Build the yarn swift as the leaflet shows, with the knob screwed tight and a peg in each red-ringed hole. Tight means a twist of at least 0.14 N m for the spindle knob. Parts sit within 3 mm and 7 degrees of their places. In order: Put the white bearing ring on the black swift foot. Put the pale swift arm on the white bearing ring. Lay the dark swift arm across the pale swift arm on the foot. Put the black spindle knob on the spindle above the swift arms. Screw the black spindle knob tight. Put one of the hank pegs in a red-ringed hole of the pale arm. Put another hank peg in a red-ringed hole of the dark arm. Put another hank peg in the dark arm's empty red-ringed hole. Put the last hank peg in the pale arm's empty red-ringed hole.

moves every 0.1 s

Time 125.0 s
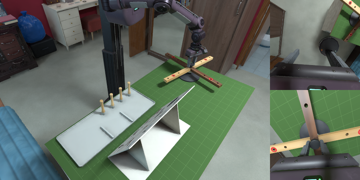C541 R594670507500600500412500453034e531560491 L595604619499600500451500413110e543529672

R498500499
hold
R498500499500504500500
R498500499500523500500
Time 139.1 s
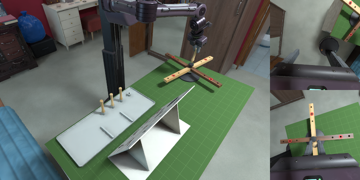C541 R596639501526593526558507419017e508563457 L595604619499600500451500413110e543529672

R540499533499503497500
R540500533500504497500
R539501533500505497500
R537504534499507497500e530503547
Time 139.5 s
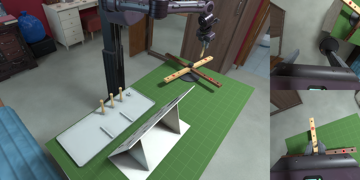C541 R616639519531592524552504415017e523564475 L595604619499600500451500413110e542529672

R534508534498510496500e525505549
R529511530498511495500
R523514525499510496500
R514514515499507497500
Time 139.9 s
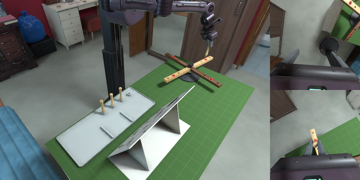C541 R628644531538591517540501408017e532568494 L595604619499600500451500413110e542529672

R506513507499504498500
R501510501500502499500
R499507499
R498503499
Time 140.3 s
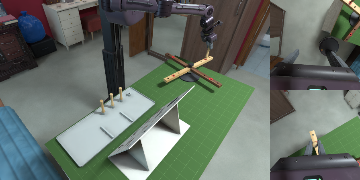C541 R631649533540591515537499407017e533571499 L595604619499600500451500413110e543529671

hold
hold
hold
R497499499
hold
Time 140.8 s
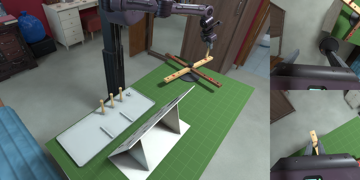C541 R631650533540591515537499407017e533571499 L595604619499600500451500413110e542529672

R496499498
R495499497
hold
hold
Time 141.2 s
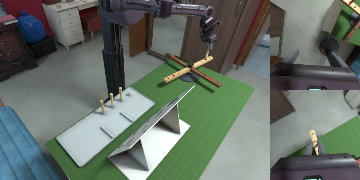C541 R630650532540591515537499407017e532571497 L595604619499600500451500413110e543529672

hold
R497500500
R498501500
R498502500
R497503500
